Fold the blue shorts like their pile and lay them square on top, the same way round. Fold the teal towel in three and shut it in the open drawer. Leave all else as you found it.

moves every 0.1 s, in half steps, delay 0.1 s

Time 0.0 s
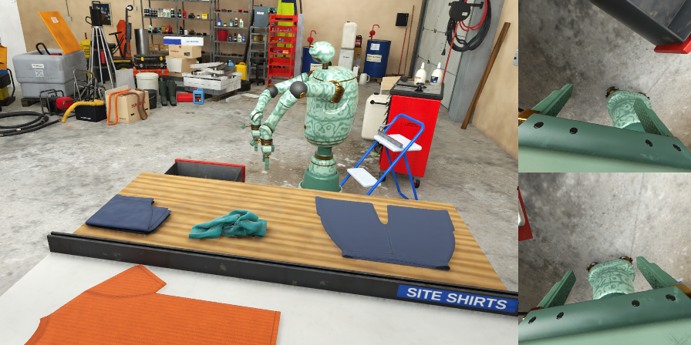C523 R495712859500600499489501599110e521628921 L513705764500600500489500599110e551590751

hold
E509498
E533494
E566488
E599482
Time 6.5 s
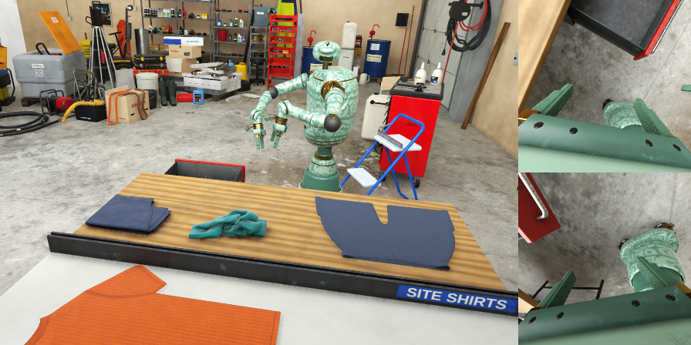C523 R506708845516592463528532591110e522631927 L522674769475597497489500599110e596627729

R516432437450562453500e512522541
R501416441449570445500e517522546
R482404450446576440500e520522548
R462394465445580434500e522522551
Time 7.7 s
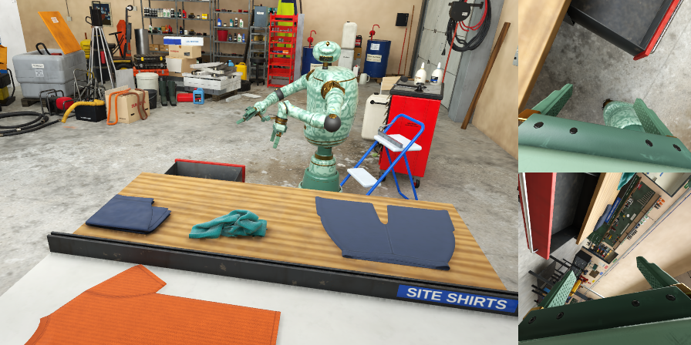C523 R471657852442510419549425456110e536642958 L522674769475597497489500599110e596627729

R447514650437578411500
R474524642440574414500e542502546
R500530630443570420500e537494545
R522534616447564423500e537494541
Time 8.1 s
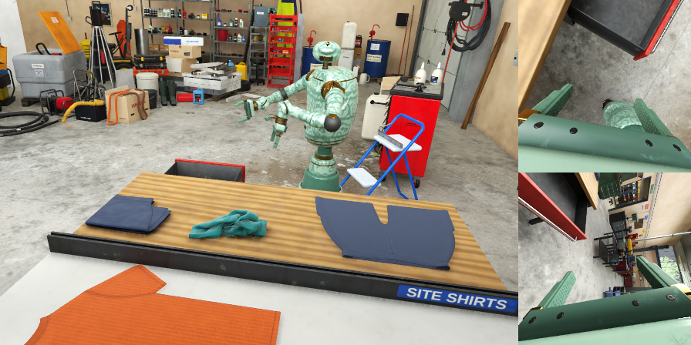C523 R461660882417527451473404492110e545643969 L522674769475597497489500599110e596627729

R537538606450560427500
R548538600454560428500
R556538598459562432500
R564538595461564435500
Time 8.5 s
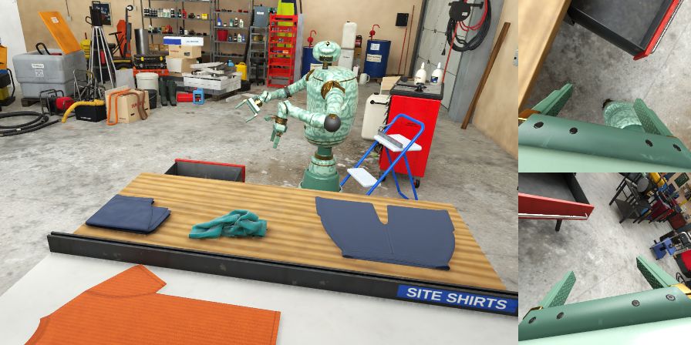C523 R469668904423557472437436543110e553641978 L522674769475597497489500599110e596627729

R567532591466564441500e533482531
R567524581473560446500e531484528
R568518572478558451500e526480524
R567510562483552458500e522478521
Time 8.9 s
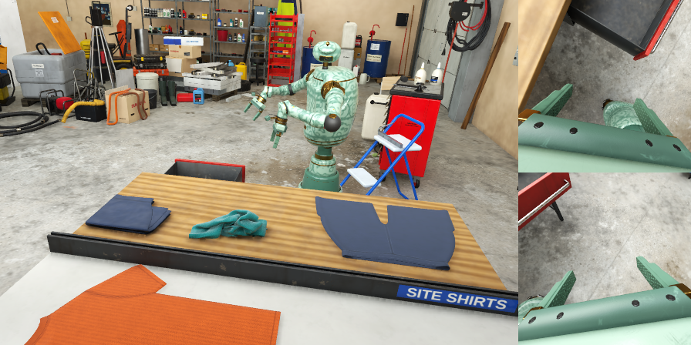C523 R483674922443581486446476581110e560636985 L522674769475597497489500599110e596627729

R563504553488546461500e520478521
R558500546491540467500e517480518
R552498536494536473500e514482514
R545496531496530476500e512484512
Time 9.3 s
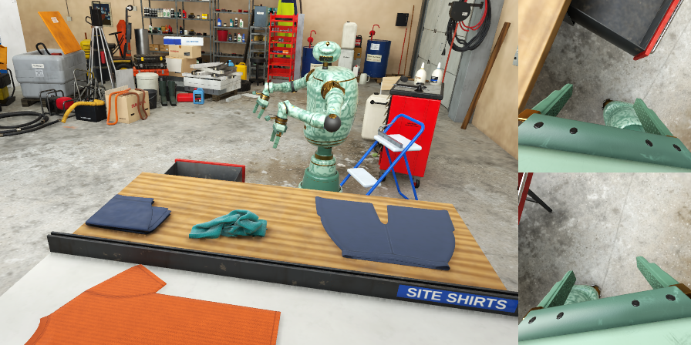C523 R496675933462592493472495596110e565632990 L522674769475597497489500599110e596627729

R538494524497524480500e509486509
R529494520498518486500e509490507
R520496513498512490500
R513498508501508494500
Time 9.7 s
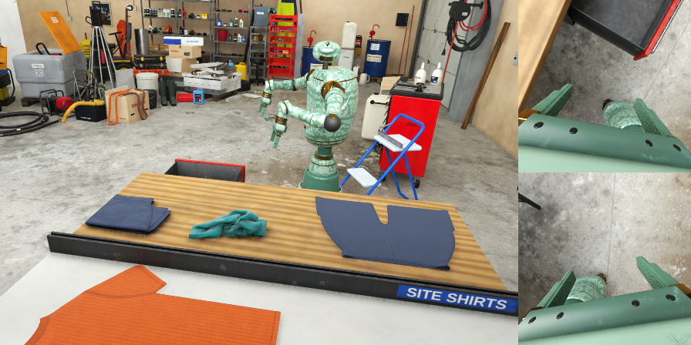C523 R503674937472596496487500599110e568628992 L522674769475597497489500599110e596627729

hold
hold
hold
B500501501
B500503506
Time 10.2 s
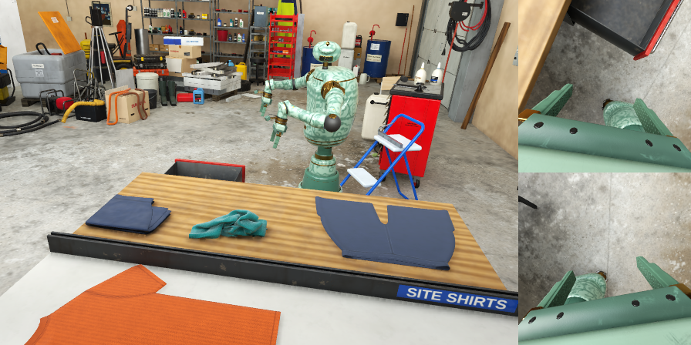C523 R504674938474597498489500599110e568628992 L522674769475597497489500599110e596627729

B500507514
B501511523
L502500498 B501515531
B500519538
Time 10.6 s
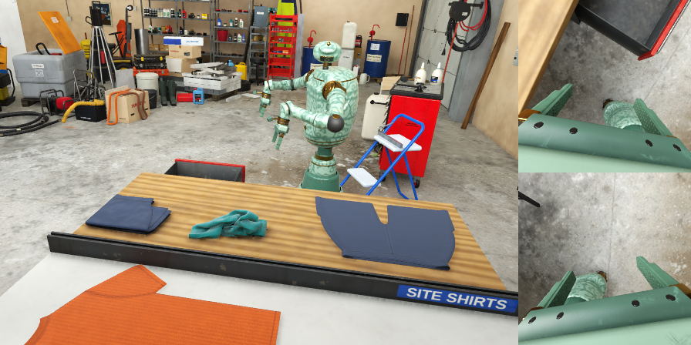C523 R502674932474597497486500599110e563628988 L526674763475597496486500599110e601627726

B500522545
B500526553
B500529559
B500532564
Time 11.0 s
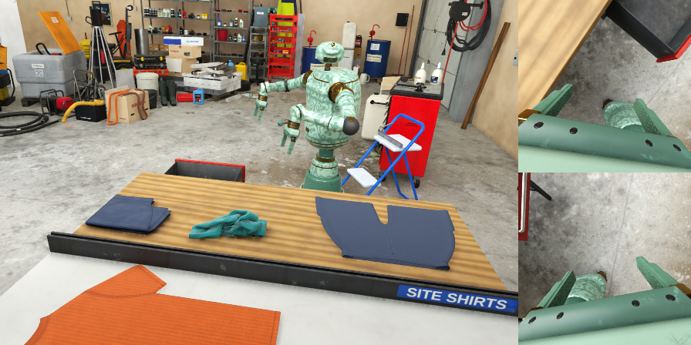C523 R495674907475597493473500596110e549628971 L541674744476597493473500596110e620627716

B500534570
B500536574
B500538577
B500540581
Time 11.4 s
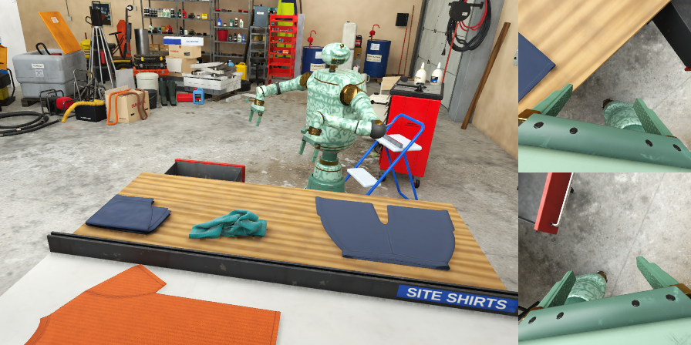C523 R491674868477597488454500589110e531628941 L569674717477597488454500589110e652627706

B499541584
R503498499 B499541584
B499542585
B499542585
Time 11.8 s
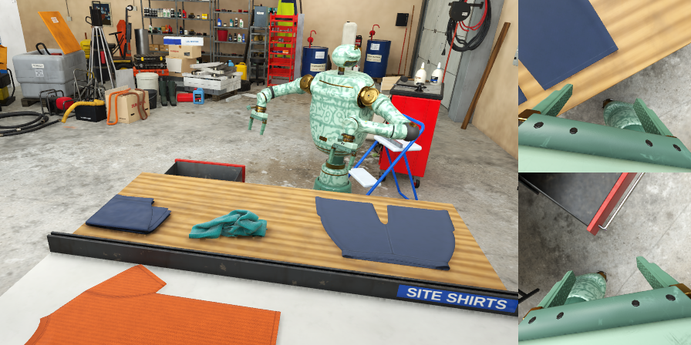C523 R495674827480597484436500577110e517628902 L604674696480597484436500577110e692627703

B499541584
B500540582
B500540581
B500538578
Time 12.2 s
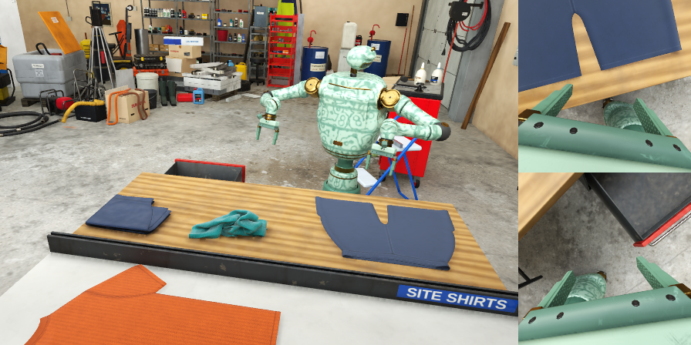C523 R514674776485597479418500557110e514628859 L654674680486597479418500557110e732627710

B500536573
B500534569
B500531564
B500528556
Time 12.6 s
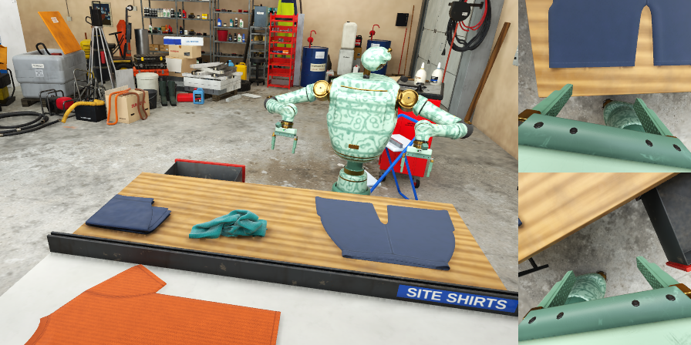C523 R538674740490597476407500537110e520628822 L696674678491597476407500537110e766627724

B500525551
B500522544
B500518537
B501514529
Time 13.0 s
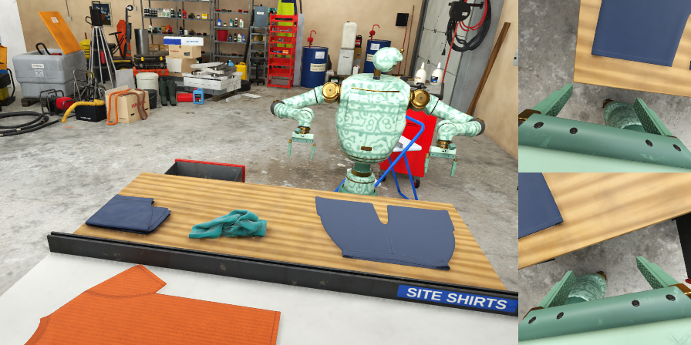C523 R560674720494597475403499523110e529628798 L725674682494597475403500523110e787627738

B501510521
B500506513
hold
hold
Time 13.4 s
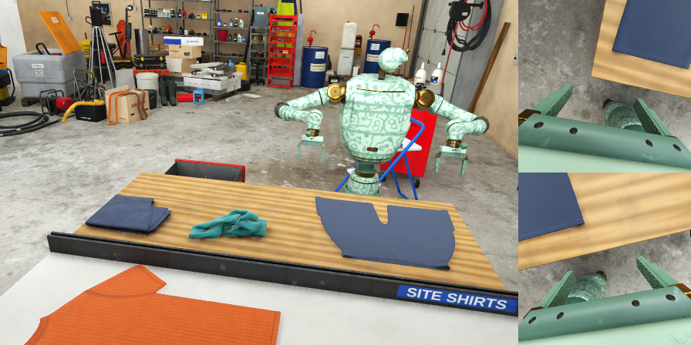C523 R570674711495597475401499516110e534628787 L738674685496597475401500516110e795627745

hold
hold
hold
hold
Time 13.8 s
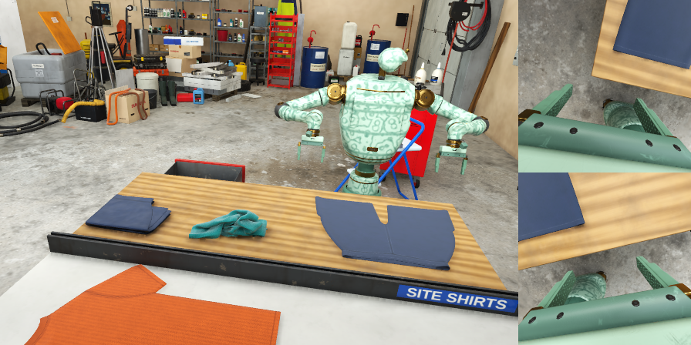C523 R570674712495597474401500516110e534628787 L738674685496597475401500516110e795627745

hold
E498500
E483502
E457506
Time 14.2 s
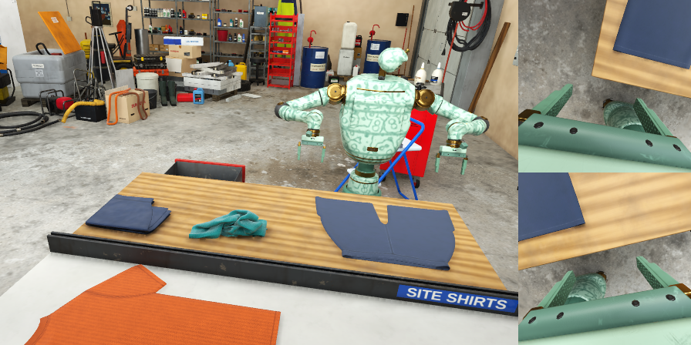C523 R570674712495597474401500516110e534628787 L738674685496597475401500516110e795627745

E424511
E392515
E366518
E350520
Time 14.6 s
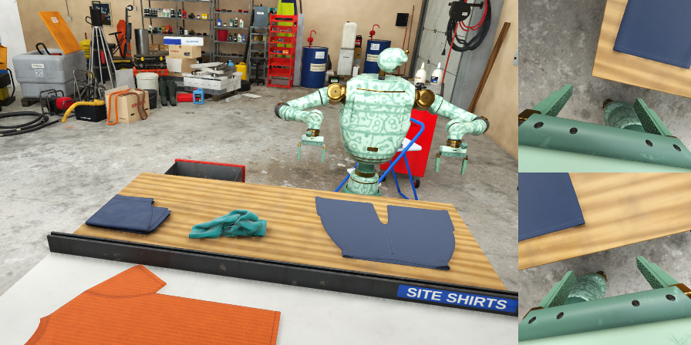C523 R570674712495597474401500516110e534628787 L738674685496597475401500516110e795627745

E344521
E350520
E365518
E391514
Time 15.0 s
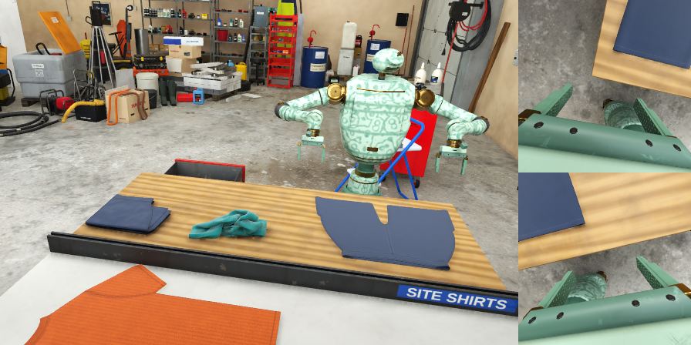C523 R570674712495597474401500516110e534628787 L738674685496597475401500516110e795627745

E425510
hold
hold
hold
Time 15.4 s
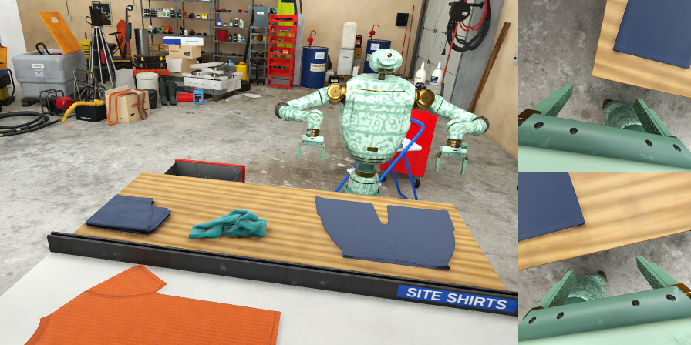C523 R570674712495597474401500516110e534628787 L738674685496597475401500516110e795627745

hold
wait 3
E493495
E471481
E439461
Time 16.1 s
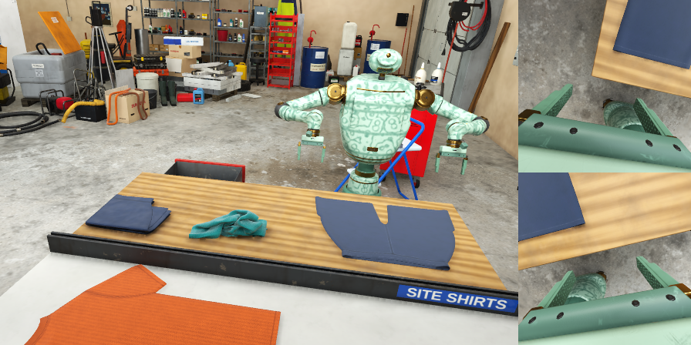C523 R570674712495597474401500516110e534628787 L738674685496597475401500516110e795627745

E408442
E392432
E394434
E417448
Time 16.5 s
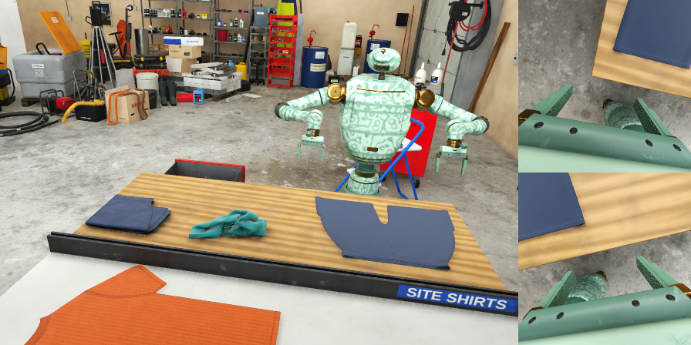C523 R570674712495597474401500516110e534628787 L738674685496597475401500516110e795627745

hold
hold
hold
hold
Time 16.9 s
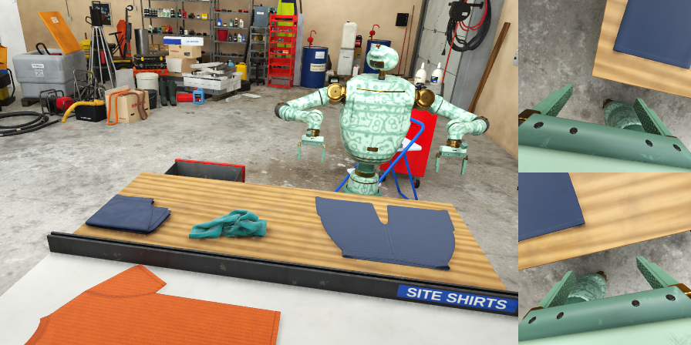C523 R570674712495597474401500516110e534628787 L738674685496597475401500516110e795627745

hold
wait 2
E504505
E523526
E552558
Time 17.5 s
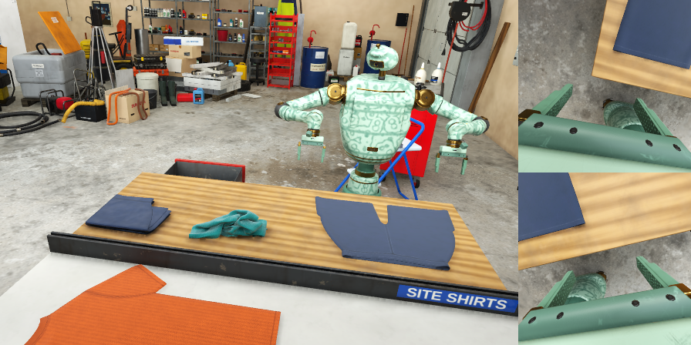C523 R570674712495597474401500516110e534628787 L738674685496597475401500516110e795627745

E582591
E601612
E605616
E591600
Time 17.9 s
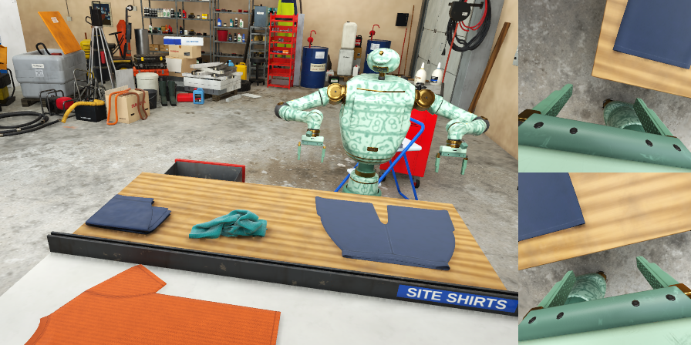C523 R570674712495597474401500516110e534628787 L738674685496597475401500516110e795627745

E561567
hold
hold
hold
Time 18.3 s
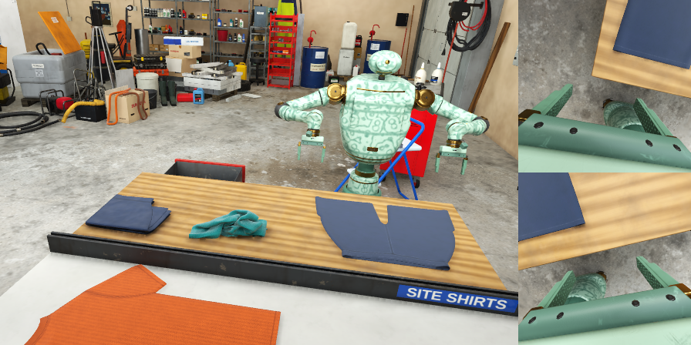C523 R570674712495597474401500516110e534628787 L738674685496597475401500516110e795627745

hold
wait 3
B501500502
B504499507
B508498514
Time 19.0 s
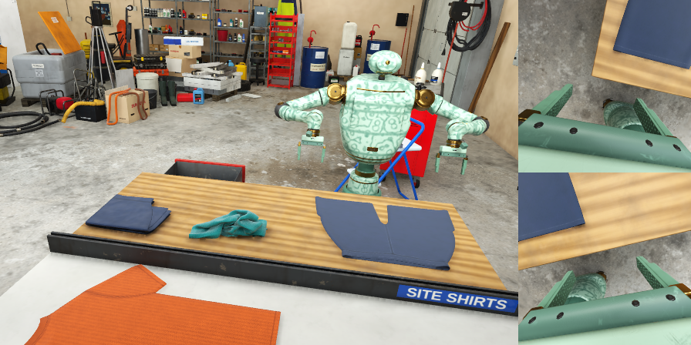C523 R570674711496597474401500516110e534628787 L738674685496597475401500516110e795627746

B511498520
B515497526
B518497531
B521496536
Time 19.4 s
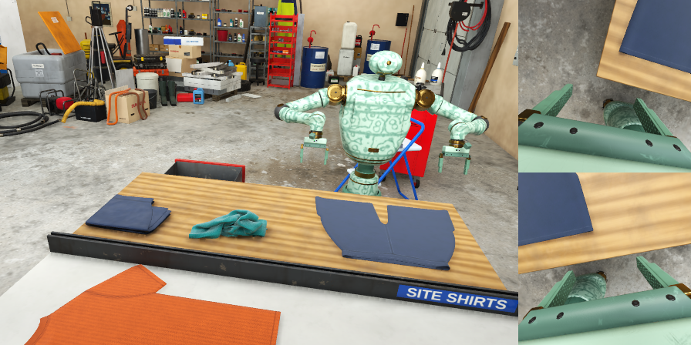C523 R573674702497597474401500510110e533628775 L742674685498597475401500510110e796627748

B523496541
B526495546
B528495549
B530495553
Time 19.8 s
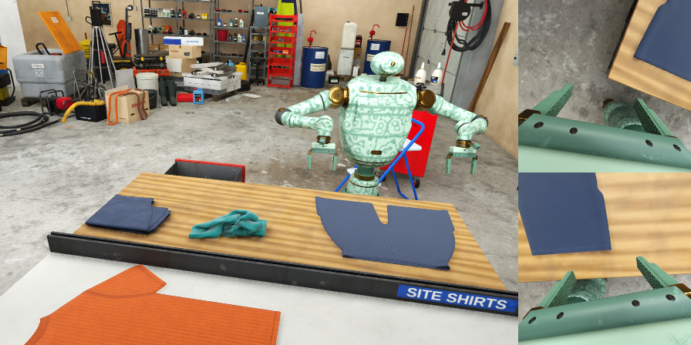C523 R582674682500597474400500498110e534628750 L752674685500597474400500498110e799627754

B531495555
B533495557
B534495559
B533495558
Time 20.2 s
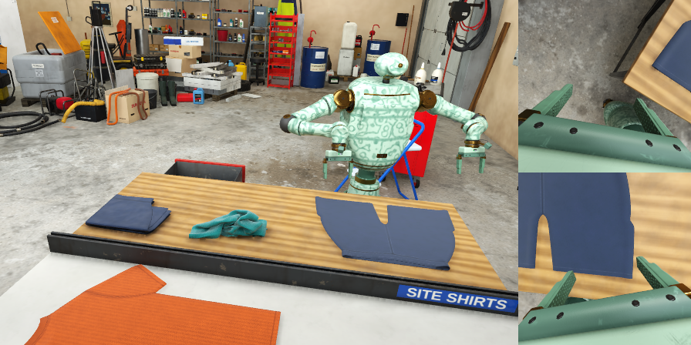C523 R599674657504597474402500482110e540628716 L766674687505597475402500482110e800627763

B533495558
B533495558
B532494556
B531494554
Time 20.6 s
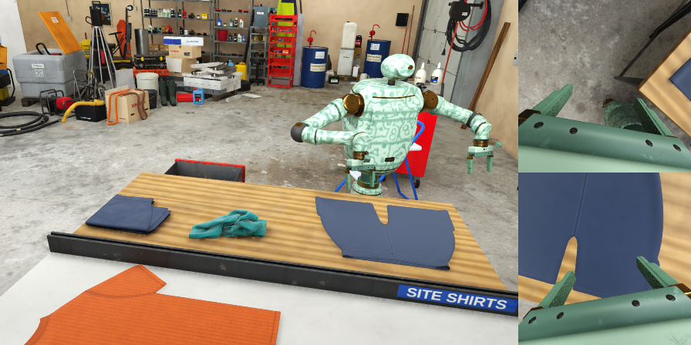C523 R620674633509597475406500466110e552628681 L780674691509597476406500466110e801627772

B529495551
B527496547
B524496543
B522496539
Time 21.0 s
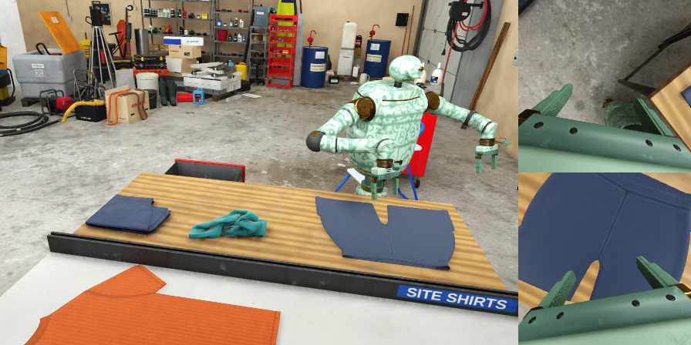C523 R642674615512597477412500452110e568628653 L791674697512597478412500452110e799627780

B519496534
B516497528
B513498522
B510498516
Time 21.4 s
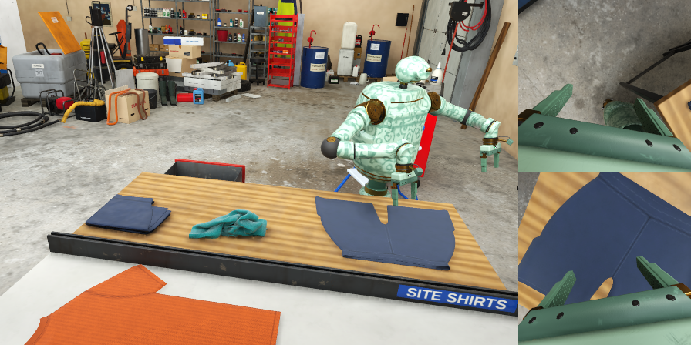C523 R659674605514597479418500443110e581628635 L798674702515597479418500443110e798627785

B506499511
hold
hold
hold
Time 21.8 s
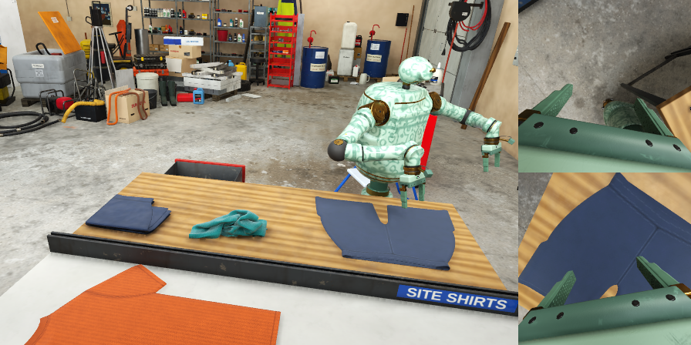C523 R665674602515597479420500440110e586628629 L801674704515597480420500440110e798627787

hold
hold
E492497
E469490
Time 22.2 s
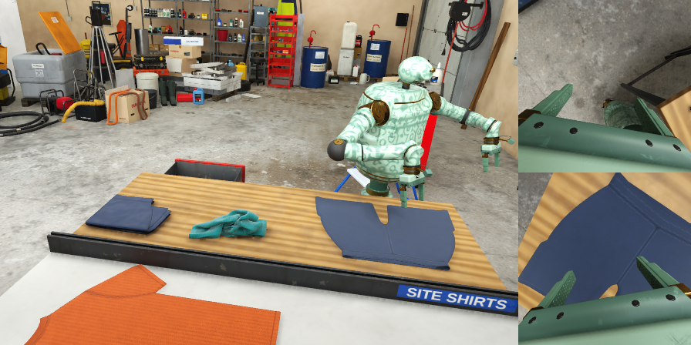C523 R664674602515597479420500440110e585628629 L801674704515597480420500440110e798627787

E436479
E403468
E379460
E370457
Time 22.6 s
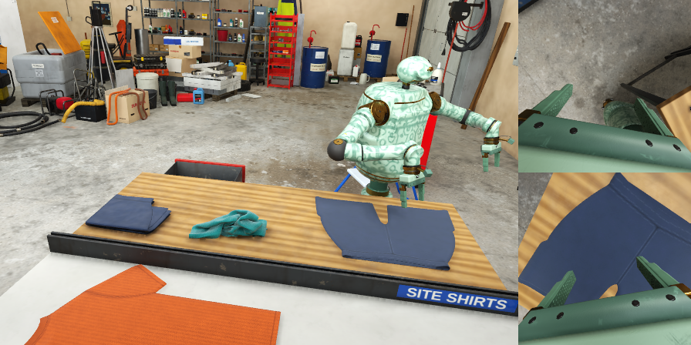C523 R664674602515597479420500440110e585628629 L801674704515597480420500440110e798627787

E378459
E402467
E438479
hold
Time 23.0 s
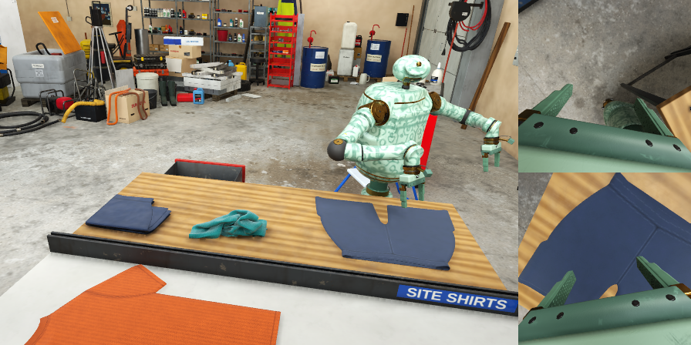C523 R664674602515597479420500440110e585628629 L801674704515597480420500440110e798627787

hold
hold
hold
hold
